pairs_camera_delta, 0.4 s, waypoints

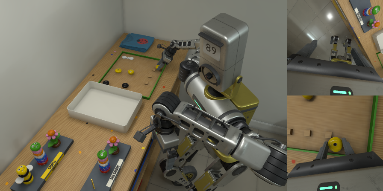R 108 -209 1732, -50 61 61, 5 -68 73, 44. L 59 179 785, 0 73 69, -33 -65 69, 110. Base. Camera 1069, 1 -73 -69

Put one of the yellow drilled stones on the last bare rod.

R: position x=-131 y=-4 z=-65 rotation rx=+0.0 ry=+1.7 rz=+1.6 grip=-8 | L: position x=+0 y=+0 z=+0 | base forward=+0 left=+0 turn_left=+0.0
